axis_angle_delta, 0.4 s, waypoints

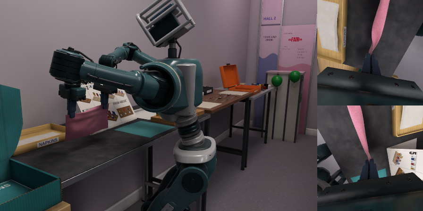R 355 -11 1013, 14 -6 -99, 93 -34 15, 2. L 419 170 1009, 14 -5 -99, -93 34 -15, 2. Base. Camera -184 1163 1263, 22 -96 -19, -97 -23 0

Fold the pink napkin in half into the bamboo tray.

right position: 0.2 0.1 0.1; rotation: 0.26 -0.95 0.18 0.1; gripper: 0.0
left position: 0.2 0.1 0.1; rotation: 0.57 -0.76 -0.31 0.1; gripper: 0.4
base: 0.0 0.0 0.0
